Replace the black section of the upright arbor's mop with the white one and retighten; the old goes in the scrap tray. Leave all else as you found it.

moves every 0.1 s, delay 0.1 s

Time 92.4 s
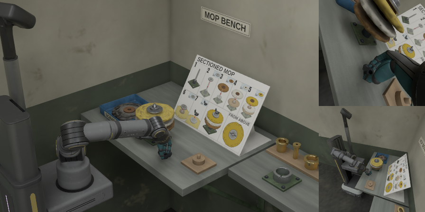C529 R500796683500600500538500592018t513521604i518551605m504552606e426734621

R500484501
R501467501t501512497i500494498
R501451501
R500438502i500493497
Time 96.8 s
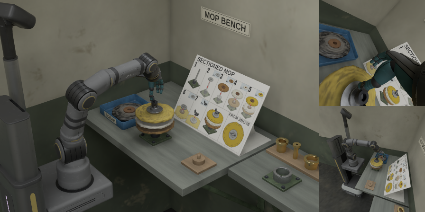C529 R493755734500600500538500592064t516497603i518575605m503574605e428715655

R522500479t497499500
R510501471t495499500
R499502468t491495500
R485503472t490489499
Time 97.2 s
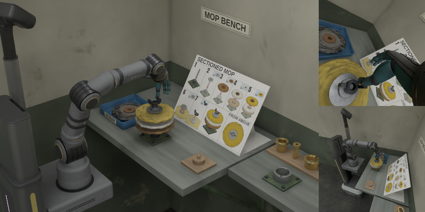C529 R499755729500600500539500592053t518509604i518575605m503575605e431715655

R476503482t492486499
R472501498t497492499
R473500511
R481500521t502498500
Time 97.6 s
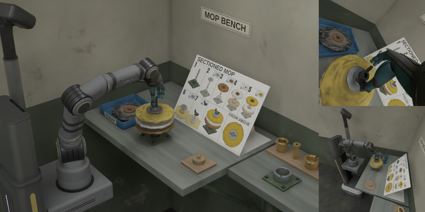C529 R492756723501600500538500592066t507497604i518575605m503575605e425716649

R492500527t504500500
R506501528t505502501
R517501524t506504501
R526500513t505506501
